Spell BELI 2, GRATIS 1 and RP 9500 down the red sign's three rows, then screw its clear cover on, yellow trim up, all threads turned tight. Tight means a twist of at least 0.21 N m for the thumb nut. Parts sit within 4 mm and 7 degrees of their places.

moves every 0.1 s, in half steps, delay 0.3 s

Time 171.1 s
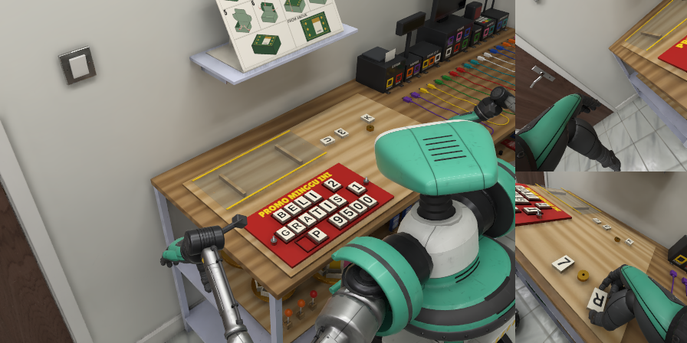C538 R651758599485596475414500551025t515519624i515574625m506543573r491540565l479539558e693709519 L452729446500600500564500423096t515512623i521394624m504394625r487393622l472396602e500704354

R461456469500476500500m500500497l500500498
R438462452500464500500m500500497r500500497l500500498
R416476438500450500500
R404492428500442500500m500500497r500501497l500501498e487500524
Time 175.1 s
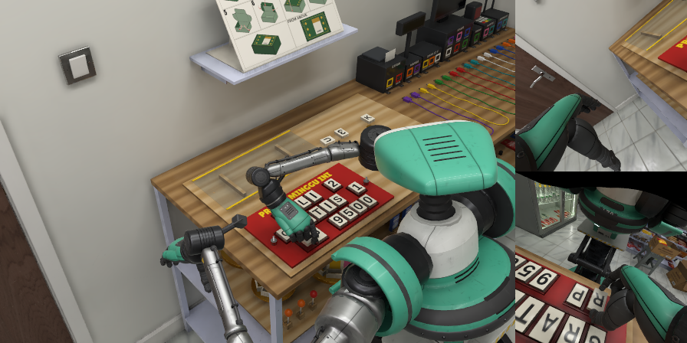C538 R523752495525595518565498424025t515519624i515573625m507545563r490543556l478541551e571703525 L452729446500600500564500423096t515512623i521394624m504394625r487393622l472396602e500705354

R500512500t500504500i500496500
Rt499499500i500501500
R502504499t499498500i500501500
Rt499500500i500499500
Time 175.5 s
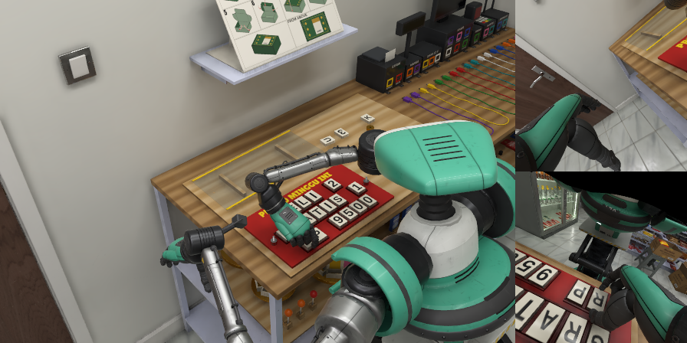C538 R523756494525595518566497425025t516519624i515574625m507545563r490543556l478541551e570705525 L452729446500600500564500423096t515512623i521394624m504394625r487393622l472396602e500705354

R500500500t499500500i500500499
R500496500t499496500i500503500
Rt499495500i500505500
Rt499495500
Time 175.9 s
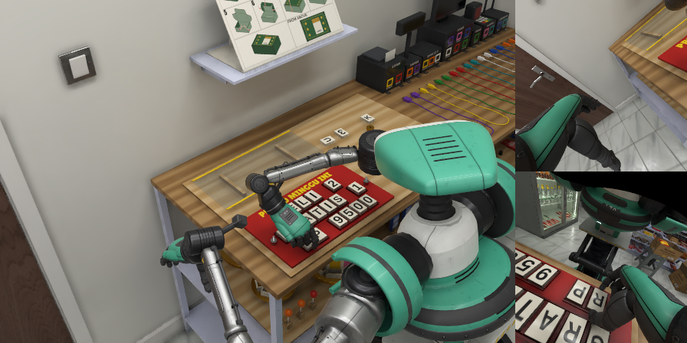C538 R523756494525595518566497425027t516518624i515575625m507545563r490543556l478541551e570705525 L452729446500600500564500423096t515512623i521394624m504394625r487393622l472396602e500705354

Rt499498500i500502500m500499504r500498504l500500502
Rm500499505l500499503
Rm500499505r500499504l500500503
Rr500500502l500500502
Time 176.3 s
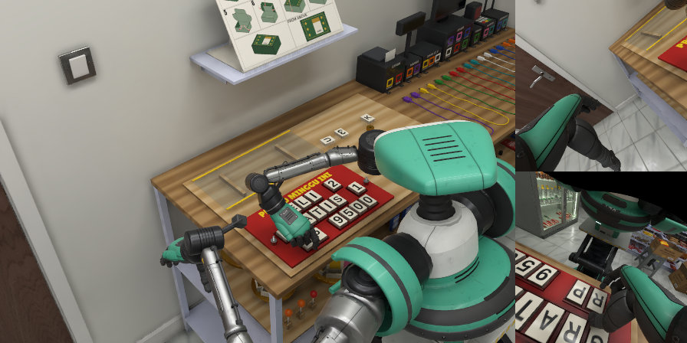C538 R523756494525595518566497425033t515514624i515579625m507545563r490543556l478541551e570705525 L452729446500600500564500423096t515512623i521394624m504394625r487393622l472396602e500705354

Rr500500502l501500501
Rm500500501 Li499500500m500507500r500502500
Li497500500m500533494r500520501l501508504
Rl500499501 Li495500500m501556473r501552487l503537506
Li495500500m502552456r502563457l507561486
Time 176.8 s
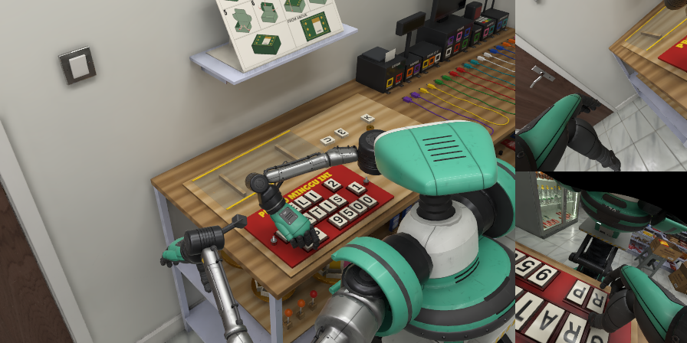C538 R523756494525595518566497425033t515514624i515579625m507544568r490541561l478541555e570705525 L452729446500600500564500423096t515512623i521394624m504394625r487393622l472396602e500705354

Lm502529460r502544447l506556457
Lm501509477r502516459l505528452
Lm501503491r501502486l501504471
Lm500501494r500500498l500499493
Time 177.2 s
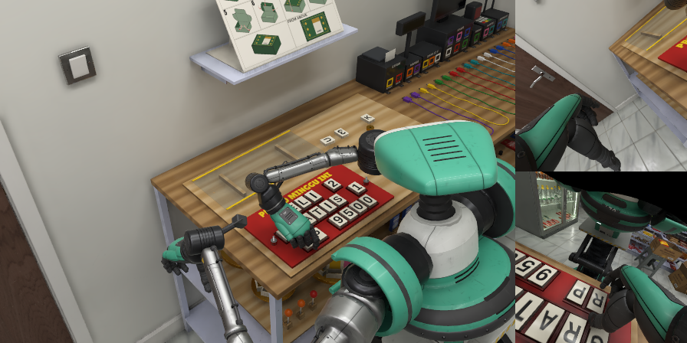C538 R523756494525595518566497425033t515514624i515579625m506544569r490541561l478540555e570705525 L452729446500600500564500423073t515512623i516395624m505453592r489455596l475447601e500705354

Lm500500496r500500498l500500498
Rt500500501 Lr500499496l500500498
R500498500 Lt500498501i500508502
R501492502 L501500506t500493502i500510502
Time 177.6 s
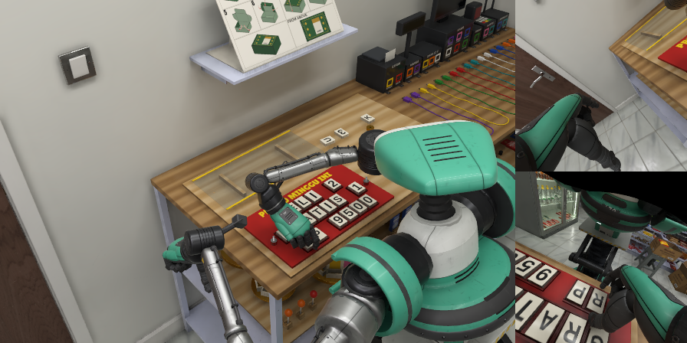C538 R523756494525595518566497425033t515514624i515579625m506544569r490541561l478540556e570705525 L452729446500600500564500423072t515512623i515395624m506457575r490461570l479461562e500705354

R501482502 L500500518502500499500t500489501i500509501
R502468508500506500500t500500499m500500502r500499501l501500501 L498500534503500496500t500495501i500506501
R501456517500514500500t500498499i500502500m500499503r500499503l501499502e513478514 L497502550503500496500t500483503i500518501m500500498r500500498l500500498
R504454542499532498500t500492499i500508500m500499504r500499503l501499503e525476530 L497506570505500496500t501500500i500501500m500499500r499500500l501500500
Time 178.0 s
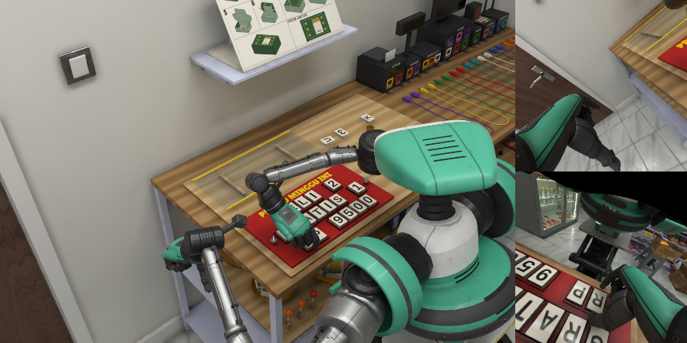C538 R523754495525595518566497425033t515514625i515579625m506544569r490541561l478540556e570704525 L452729447500600500564500423064t515509624i515403626m506457574r490460566l479461560e499705355

R505460568499548498500t500487500i500513500m500500503l500500502e541482545 L497508588506500495500t500502499i500497499m500500501r500500501l501500500
R507476590500562500500t500487500i500513500m500500502r500500502l500500502e556494558 L496514605507500492500m500500501r500500501l500500501
R510490601500572500500e567500564 L495518617509500491500t499501499
R511498608500576500500m500500501e573504561 L497522621509500491500t500493501i500508501m500500499r500500499
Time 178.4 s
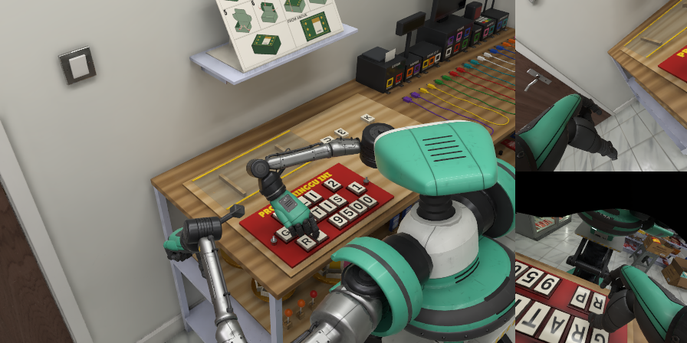C538 R523746501528595514552497415039t515510624i515584625m506543572r490540564l479539558e576700531 L452730460503600503564500423048t516498626i515413626m506456574r490460565l479461559e489705364

R511500608500576500500e572504555 L497524621509500491500t500478501i501523500m500500497r500500497l500500498
R512500605500576500500e573502548 L494526620510500493500t500501500i500499500m500501500r500499500l501500500
R512498605499576498500e571502539 L494528620510500493500t500505499i500491499m500500501r500500501
R513496604500576500500e572498535 L495526622510500493500l500500501
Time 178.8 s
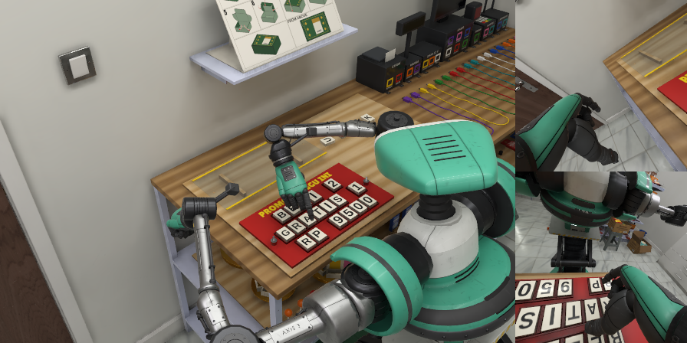C538 R525744522531595498501497400055t515499624i515594625m506543574r490540566l479539559e590701544 L451734485511599508564500423051t515499625i515411626m506456574r490460566l478461560e477706384

R514500606500576500500 L496526619509500491500i500494499
R514500606500574500500 L495522622509500491500
R513500604500574500500 L494520620510498493500
R514498601500576500500e565494516 L494520609510498493500
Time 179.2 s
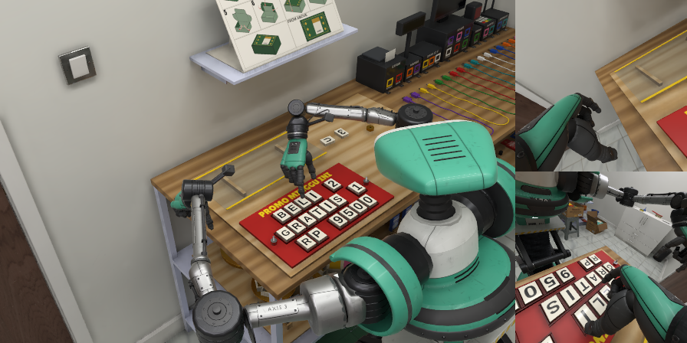C538 R527744543526595480447497415055t515499624i515594625m506543574r490540566l479539559e606701551 L450740511517597514563500423053t515500625i515407625m506456574r490460566l479461560e472709406

R514498601500576500500 L496520595509500496500
R514498601500576500500 L496522572507500497500
R516500601500576500500 L495526551505498497500
R516498601500574500500e546488503 L496524529
